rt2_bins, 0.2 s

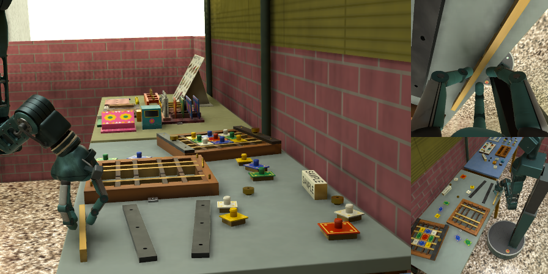R 259 -176 37, 0 0 -100, -100 -4 0, 30, tips 0 -23 152, 20 12 152, -20 11 152. Base. Camera 335 -1408 438, 16 97 -19, 99 -17 -3

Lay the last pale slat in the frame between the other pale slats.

0 128 128 123 128 128 128 217 128 127 130 130 129 130 127 129 130 128 128 128
